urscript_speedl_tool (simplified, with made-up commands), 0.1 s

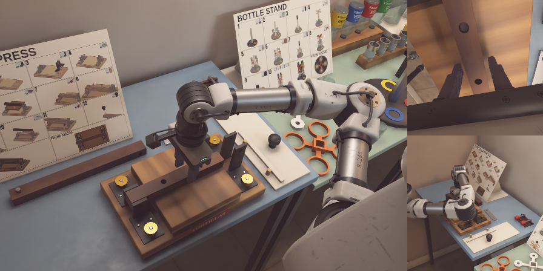R 47 769 572, 0 100 0, -56 0 83, 44. Base. Camera 1666, 9 74 66, 99 -12 0

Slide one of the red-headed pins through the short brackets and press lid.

speedl(in_tool([-0.078, 0.085, -0.076, -0.01, -0.01, -0.50]), a=5)
rq_move(153)
set_base([0.000, 0.000, 0.00])
